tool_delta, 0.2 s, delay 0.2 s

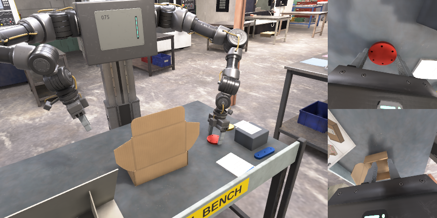R -323 427 734, 24 97 11, -42 0 91, 30. L 227 659 941, -16 98 -8, 42 0 -91, 74. Base. Camera 680, -2 45 89, 100 5 0

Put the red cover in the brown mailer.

R500500500 L487500422500500500490 B500500500
